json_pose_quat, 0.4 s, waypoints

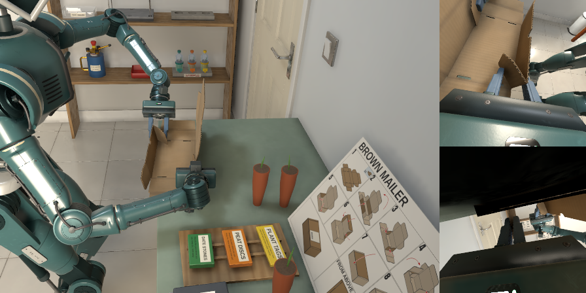R 505 -90 886, 7 95 -30, -100 7 0, 5. L 395 102 881, -7 -77 -64, -100 9 0, 38. Base. Camera 412 -1056 1609, 14 82 -55, 99 -14 5
{"right": {"position": [0.505, -0.090, 0.886], "rotation": [0.432, -0.549, 0.590, 0.404], "gripper": 0.005}, "left": {"position": [0.395, 0.102, 0.881], "rotation": [0.314, 0.611, -0.668, 0.286], "gripper": 0.038}, "base": [0.000, 0.000, 0.000]}

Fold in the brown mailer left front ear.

{"right": {"position": [0.505, -0.090, 0.885], "rotation": [0.433, -0.549, 0.591, 0.401], "gripper": 0.000}, "left": {"position": [0.393, 0.097, 0.883], "rotation": [0.315, 0.610, -0.669, 0.285], "gripper": 0.000}}
